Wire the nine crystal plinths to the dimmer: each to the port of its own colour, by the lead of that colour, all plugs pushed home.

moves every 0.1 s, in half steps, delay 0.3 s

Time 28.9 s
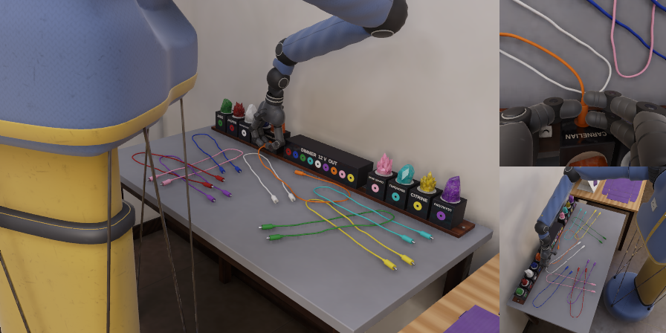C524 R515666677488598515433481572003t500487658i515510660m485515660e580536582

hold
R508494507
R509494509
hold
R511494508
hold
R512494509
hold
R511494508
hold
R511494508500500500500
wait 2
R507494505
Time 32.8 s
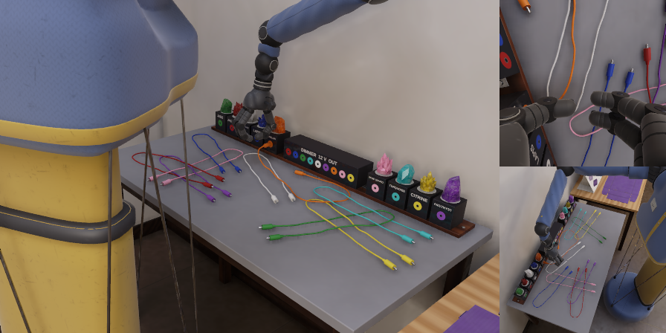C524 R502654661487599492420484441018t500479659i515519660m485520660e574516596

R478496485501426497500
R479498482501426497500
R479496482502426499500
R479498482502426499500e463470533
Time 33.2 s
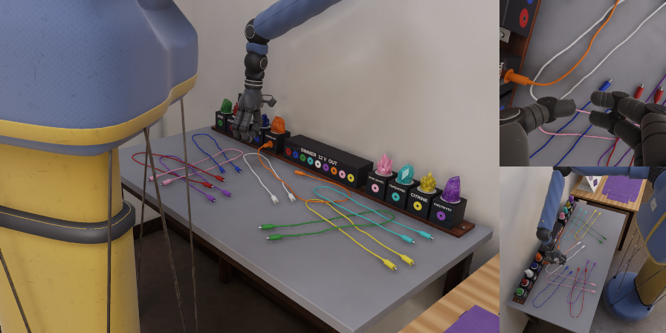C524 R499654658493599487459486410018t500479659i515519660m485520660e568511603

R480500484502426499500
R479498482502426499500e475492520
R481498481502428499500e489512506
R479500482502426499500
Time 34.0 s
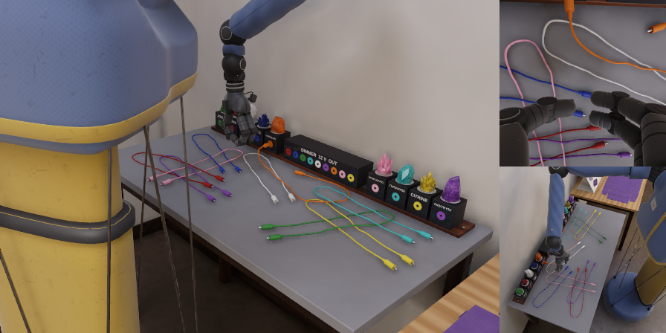C524 R491655650509599492571488430018t500479659i515519660m485520660e556504613

R477506478501426502500e505524493
R476508477501426502500
R475512475500426500500
R473516476500432500500e502528495
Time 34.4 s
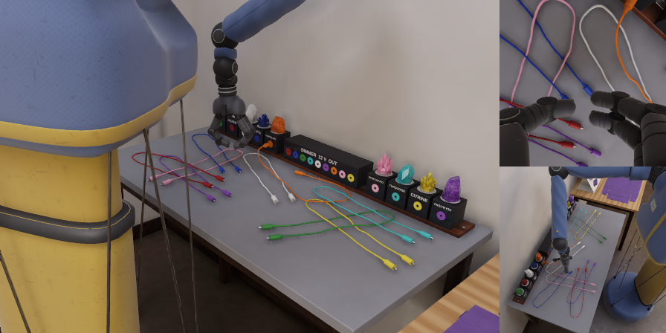C524 R486656646510599498597490480018t500479659i515519660m485520660e556506613

R473528476501450502500e509548486
R480538479501472502500e499542494
R487534489500486500500
R495526496
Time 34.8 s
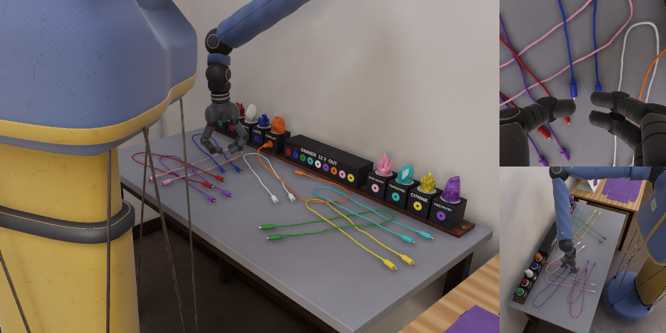C524 R481660642509600502596490526018t500479659i515519660m485520660e555507614

R496514497
hold
hold
hold
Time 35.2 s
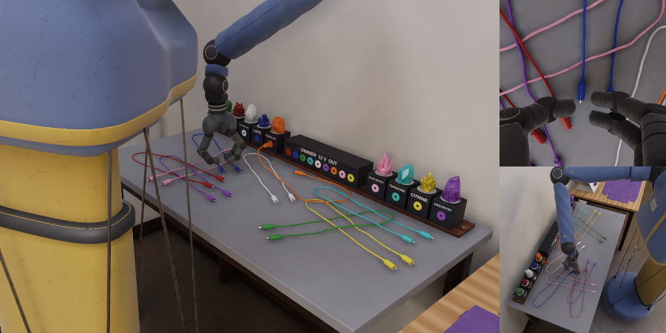C524 R479667640509600503593491535018t500479659i515519660m485520660e553514614

R495506512
R492518523498502501500
R490528524
R494532519501502502500
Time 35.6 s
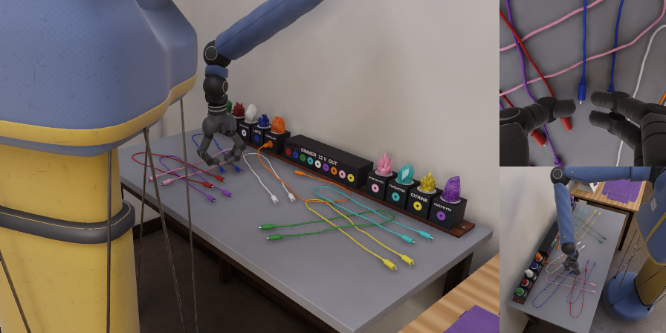C524 R479667640509600503593491535018t500479659i515519660m485520660e553515613

R496528509
R496520502
R497508499
hold
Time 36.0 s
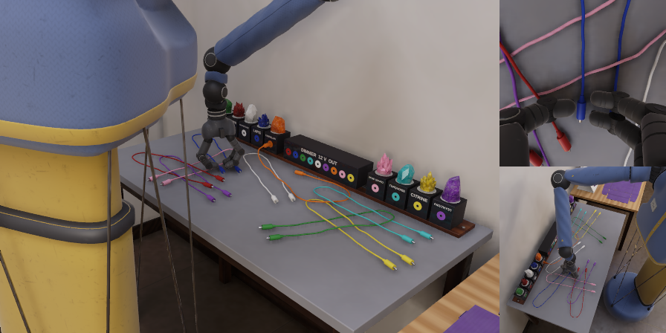C524 R478674645508600502594492533018t500479659i515519660m485520660e550519615

hold
hold
hold
hold
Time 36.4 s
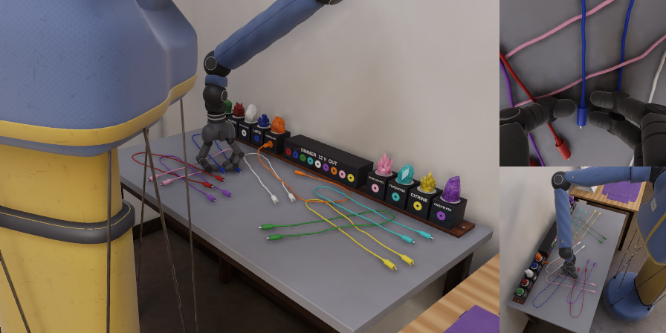C524 R478676645508600503594492533017t500479658i515519660m485519660e549521614

Rt500504500i500495500m500495500
hold
Rt500504500i500495500m500495500
Rt500503500i500495500m500495500
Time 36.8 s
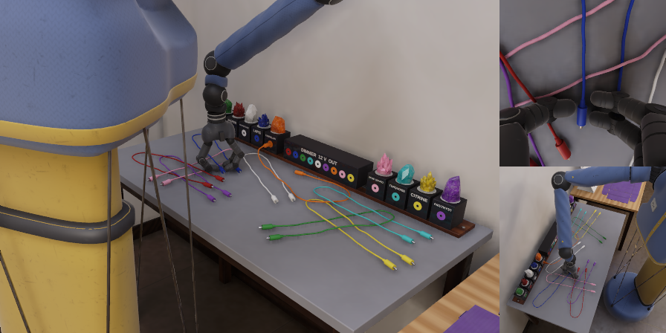C524 R478676645508600503594492533016t500480658i515518660m485518660e549521614

Rt500498500i500495500m500501500
Ri500495500
Ri500495499m500501499
Ri500495500
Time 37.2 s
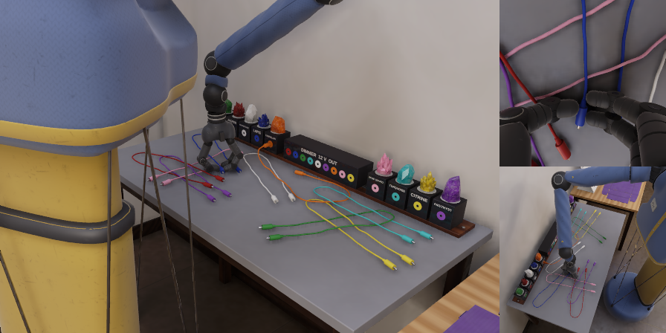C524 R478676645507600503594492533008t500484658i515513660m485514661e550521614

Ri500495500
Rt500501500i500500499
Rt500510496i500494496m500493497
Rt500518490i500487491m500486492
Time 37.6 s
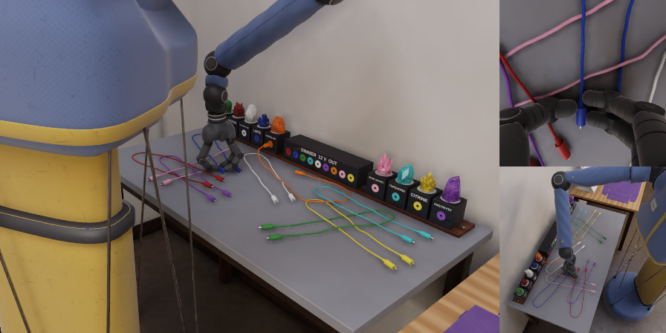C524 R478676645507600503594492533008t500481658i515507661m485516660e550521614

Rt500522486i500482488m500481489
Rt500521487
Ri500482488m500482490
Ri500482488m500482490
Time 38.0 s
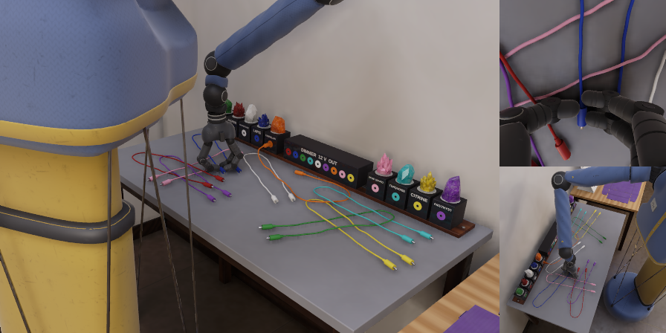C524 R478676645507600503594492533003t500485657i515507660m485514659e550521614

Rt500521486i500481488
hold
hold
hold
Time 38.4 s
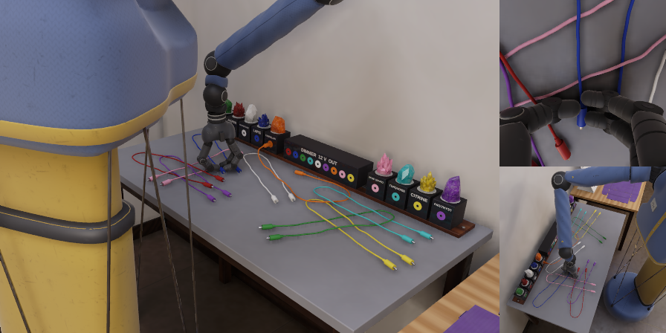C524 R478676645507600503594492533002t500486657i515507660m485513659e550521614

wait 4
R497500499
hold
hold
R497480499
R496460497499504498500
R496448500499522498500
R495444503502544499500
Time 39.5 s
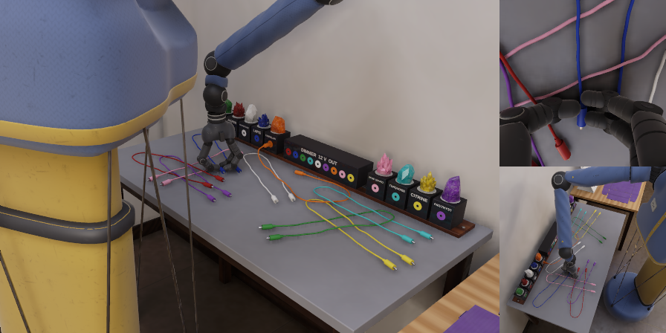C524 R478675645507600503594492533002t500486658i515507660m485513659e550520614

R497448506501562497500
R500456509499570498500e505496497
R502464512499574498500e505498497
R504468516499576498500
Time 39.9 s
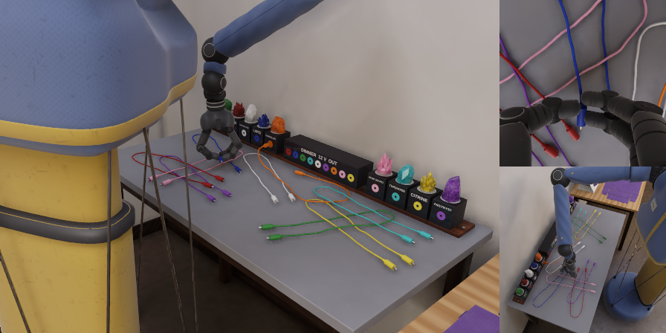C524 R478663646509600501600491503002t500486658i515507660m485513659e552516614

R505472518498574496500t500522485i500481488m500481489
R508474519498576496500
R509480520499576498500
R510482522499576498500
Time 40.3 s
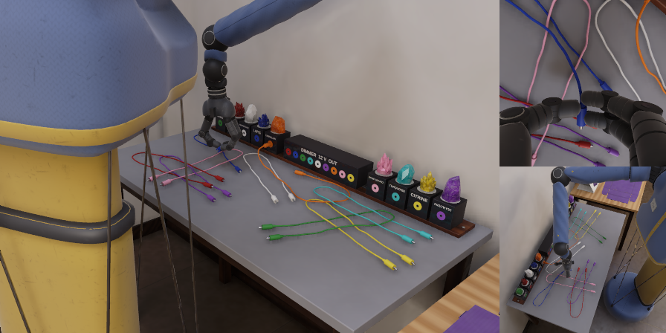C524 R479656649509599495585489449002t500486658i515506660m485513659e554517613

R511486524496574497500e505512493
R511488524496574497500e501486502
R511490524499576498500e504486500
R510492522499574498500e512508489
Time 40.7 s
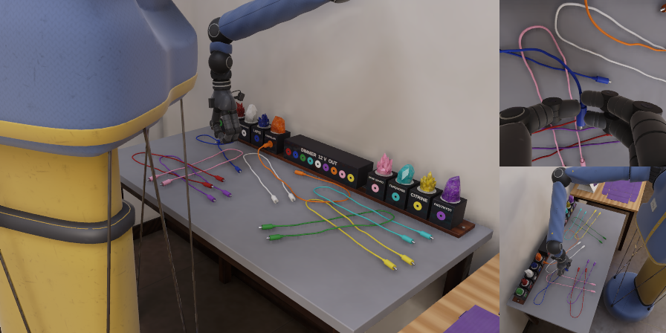C524 R481653653506599490549488414001t500486658i515506660m485513660e556519611

R513494520497574499500e517524482
R512496523498576501500e520528478
R512498523498576501500e518528479
R512498523498574501500
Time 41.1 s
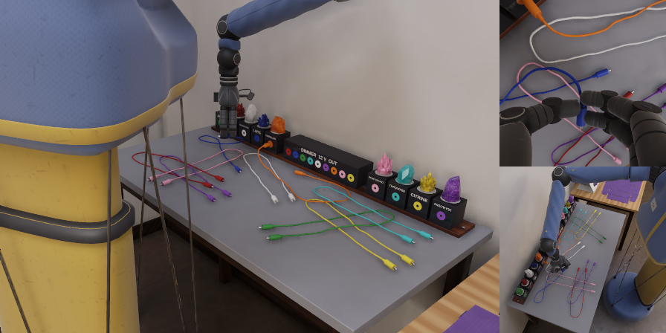C524 R484651659500599486494486401001t500486658i515506660m485513660e557518610

R511498521498574501500
R514498522498576501500
R512500523498574501500
R512502523498574501500
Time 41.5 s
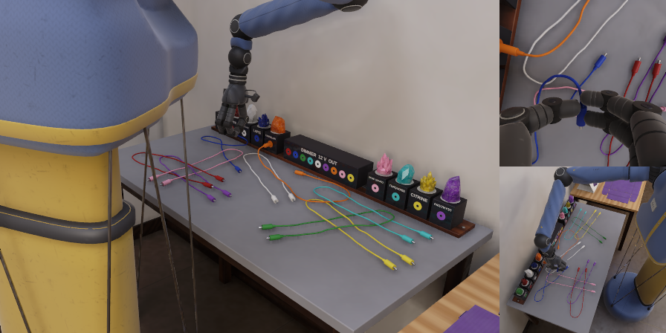C524 R487651665490599487435484426001t500486658i515506660m485513660e563526603

R512504523500576500500e519528472
R512504523500576500500e519526472
R512504523499574503500e518528470
R513506525501574502500
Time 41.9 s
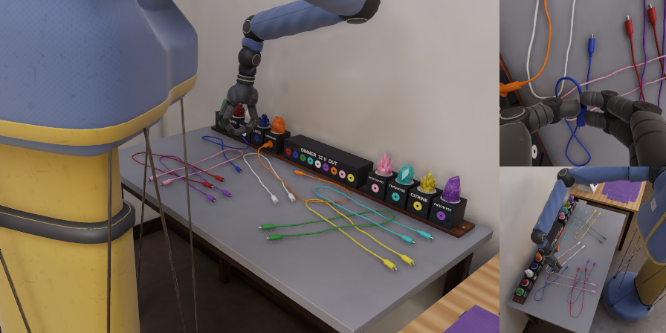C524 R490652670484598492407482467001t500486658i515506660m485513660e566531599

R513512525501576502500
R513516525501576502500
R514520526501574502500
R512524530503568501500
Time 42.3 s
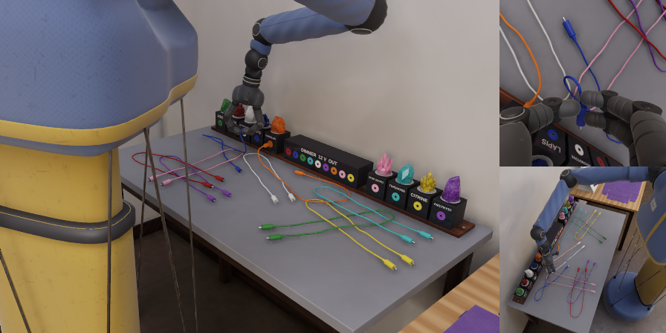C524 R493654676482598501404482523001t500486658i515506660m485513660e570537593

R511534528503546501500
R510538522503522501500e482536496
R507532517502510499500
R503524510
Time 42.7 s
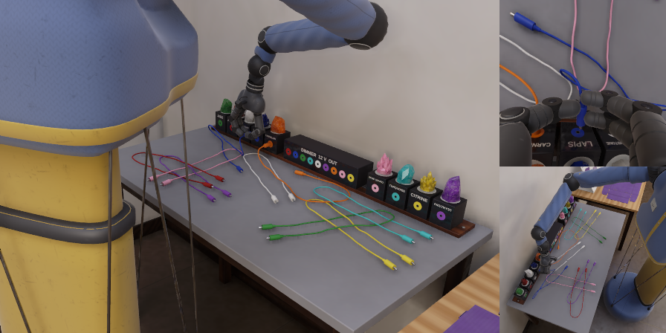C524 R497660682484598511430480569001t500486658i515506660m485513660e570545588

R501508506
hold
hold
hold
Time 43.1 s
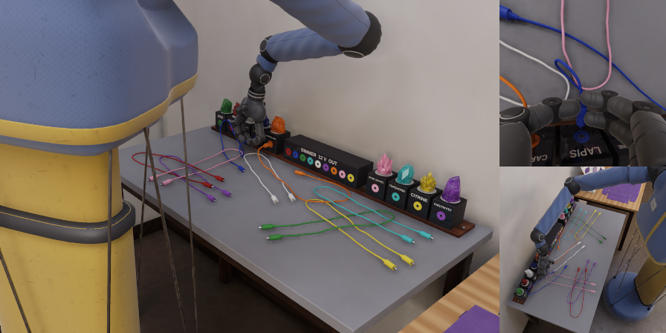C524 R498667686484598513435480573001t500486658i515506660m485513660e566551588

R499498498500500500500
R502496504
R505494509500502500500
R509494513
R514496513
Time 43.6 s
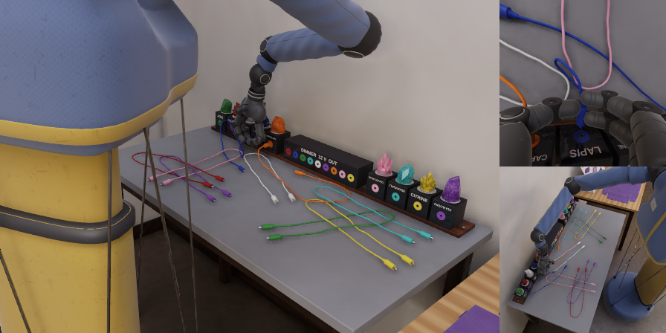C524 R499667686484598513435480573001t500486658i515506660m485513660e567551588

R515496515
R517496516
R516494512
R509494509
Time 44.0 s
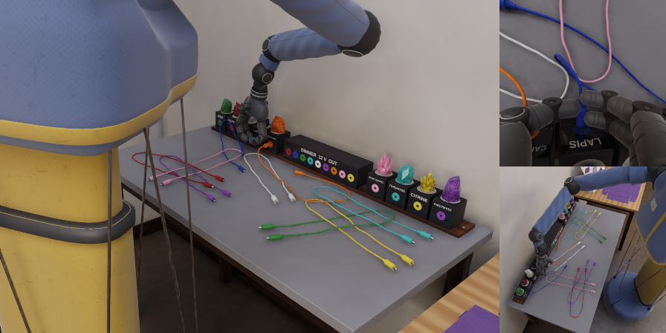C524 R501666689484598513435480574001t500486658i515506660m485513660e566550588

R509494509
hold
R512494509
hold
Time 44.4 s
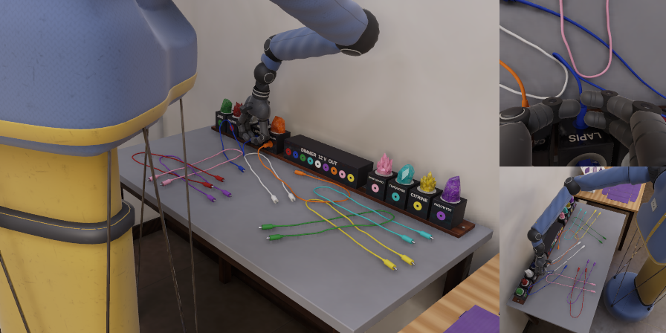C524 R502666690484598512435480573001t500486658i515506660m485513660e566550589

hold
R509494509
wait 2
R507494505
R504494503
Rt500516489i500488491m500486492
Rt500504496i500502497m500497497
Rt500495500i500512500m500505500
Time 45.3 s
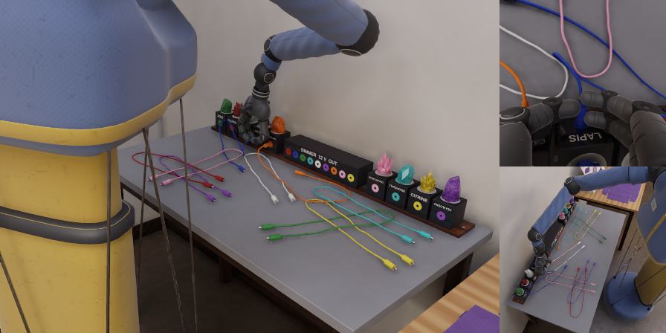C524 R502666690484598513435480573001t500486658i515506660m485513660e566550589

Rt500493501i500513500m500507500
Rt500493501i500511501
Rt500497500i500505500m500506501
Ri500501500m500506502
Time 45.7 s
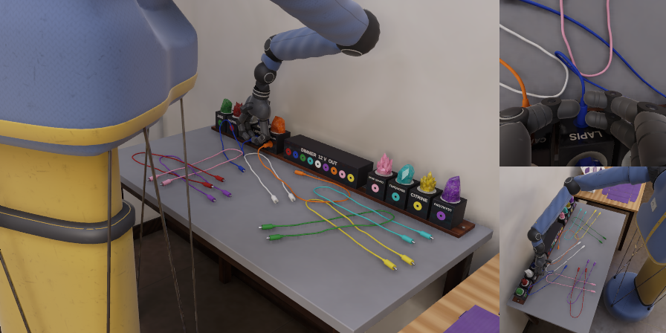C524 R503666690485598513435480574008t500483658i515513659m485515659e566550589

R496492502
R492480493500502500500
R487466480500500500500
R489454458499488498500m500499500
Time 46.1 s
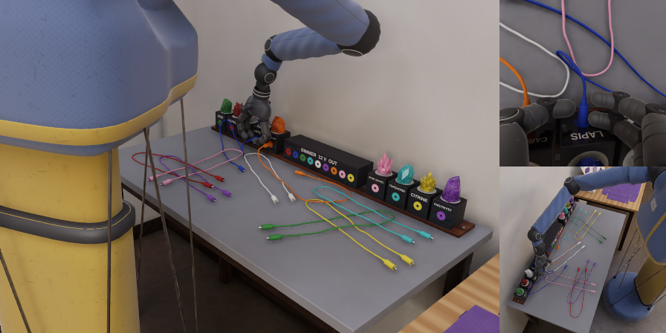C524 R503666690485598513435480573018t500479658i515520660m485519660e566550589

R496450443495474496500m500498499
R512456430493456490500m500497499
R530468425492442489500
R541482428491434487500
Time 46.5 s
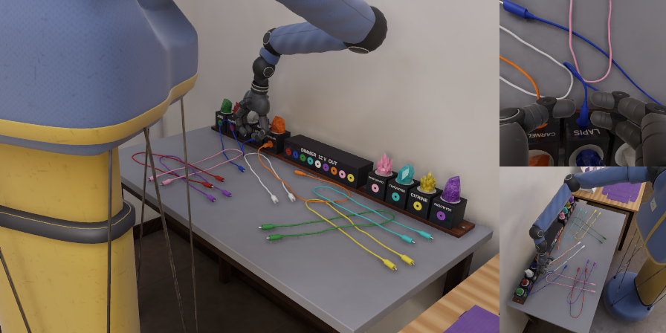C524 R501659684485598512430481569019t500479658i515520660m485522661e570548586

R545492432491430484500e522442506
R547498436495430482500e522430511
R547498440498430483500e522444499
R546500439499430482500
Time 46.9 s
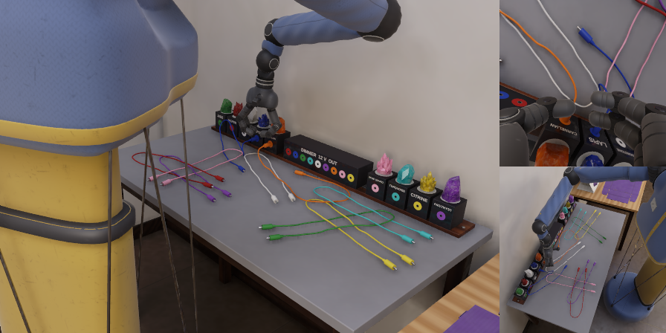C524 R509653668491600502406491533018t500479658i515520660m485520660e576539584

R546502439502430483500
R549502439505430484500
R549502439508432485500
R552502436509434486500
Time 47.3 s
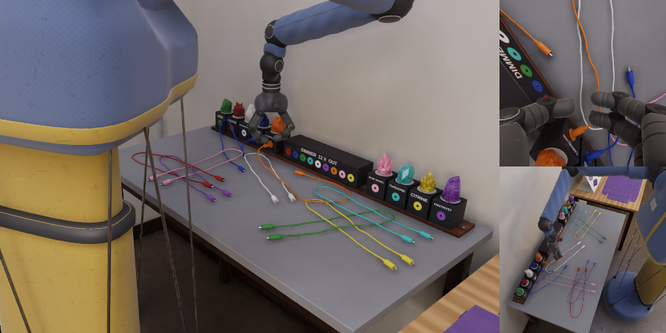C524 R520654655504600501402504479018t500479658i515520660m485519660e582527582

R556502431509436488500
R557504433510442490500
R555506438510452493500
R551508447504470495500
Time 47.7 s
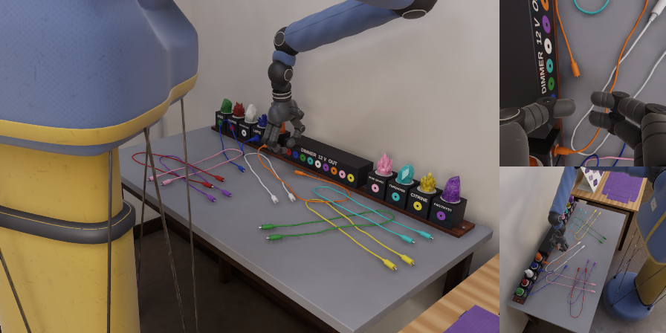C524 R534655639513598513431518430018t500479658i515520660m485519660e596522565

R544510463502486499500
R529514482
R518514495
R509506500
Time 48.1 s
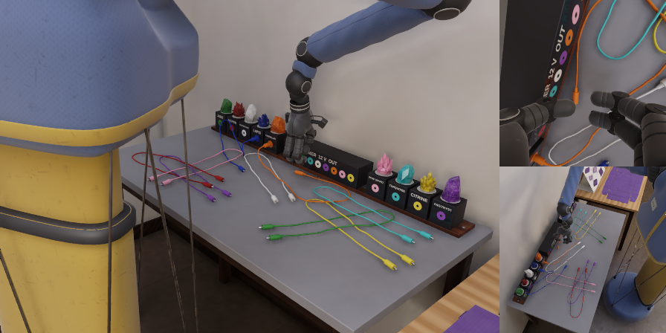C524 R544657629512597520450523416018t500479658i515520660m485519660e603520549

R502500499
R499498498502500499500
hold
R497496499
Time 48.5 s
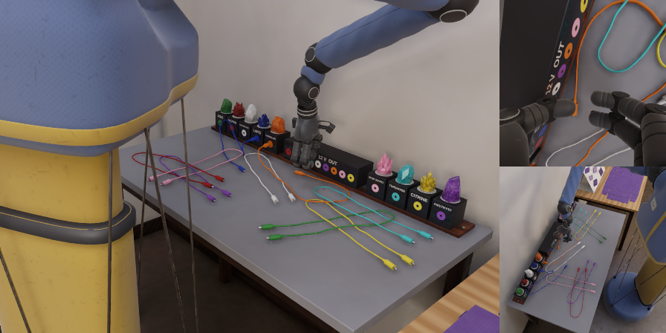C524 R548660628512597520451523416018t500479658i515520660m485519660e605520544

hold
hold
R496496500
R496496500
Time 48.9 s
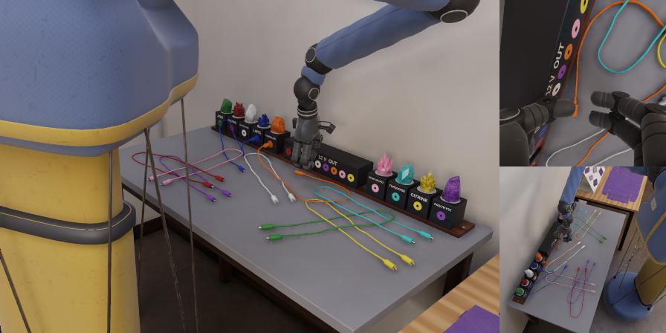C524 R549660628512597521451524416018t500479658i515520660m485519660e605521543

R496496500
hold
hold
hold
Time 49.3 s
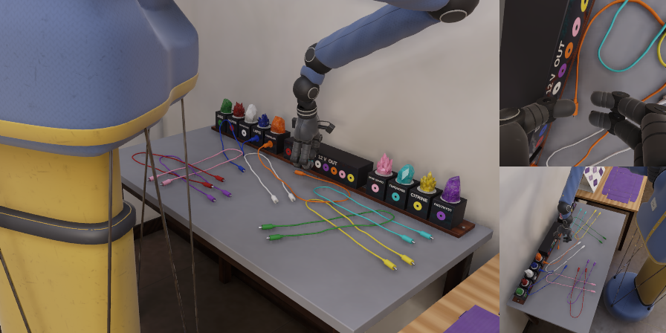C524 R548660628512597521451524416018t500479658i515520660m485519660e605521544

R492482493
R485468490500504500500
R477468499496520502500
R471478509495538503500
R474490514493554504500
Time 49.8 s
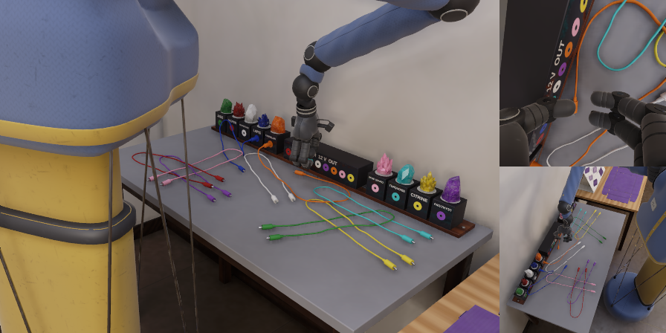C524 R547657627512597521451524416018t500479658i515520660m485519660e606520543

R481498515492564507500e475512554
R487500514491570509500e478514544
R490500510494570510500e482516530
R489502508496570509500e486516521
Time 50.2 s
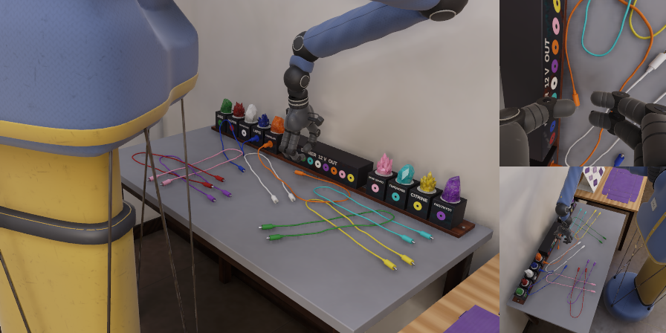C524 R543654629514598513426519436018t500479658i515520660m485519660e602521551

R491502512497570511500e489518513
R491504509497570511500e493518504
R491506509499572512500
R495510512503570510500
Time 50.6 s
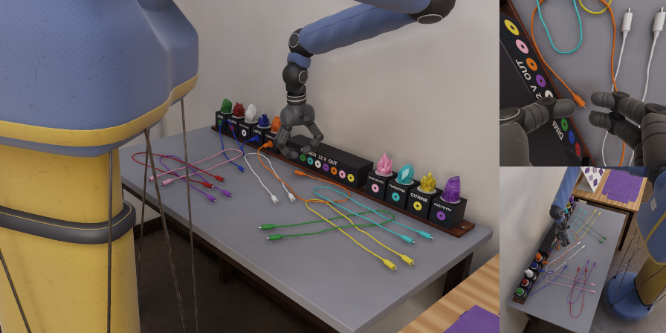C524 R541655631511599502402511483018t500479658i515520660m485519660e599524558

R497514511503566510500
R499522514504548507500
R502530517504526503500
R505532513
